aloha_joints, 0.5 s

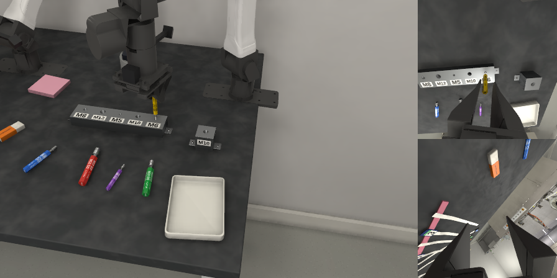R joints -17 -48 149 31 76 31, 292 -302 106, 75 3 -66, 43 74 53, 75. L joints 42 4 108 68 91 25, 237 121 88, 2 1 -100, 29 96 2, 25. Camera 916 328 585, -74 -9 -66, -16 99 4
[0.732, 0.071, 1.879, 1.179, 1.594, 0.441, 0.33, -0.290, -0.834, 2.607, 0.541, 1.320, 0.547, 1.00]

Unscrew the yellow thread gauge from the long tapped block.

[0.882, 0.076, 1.882, 1.178, 1.590, -0.512, 0.33, -0.290, -0.834, 2.607, 0.541, 1.320, 0.547, 1.00]
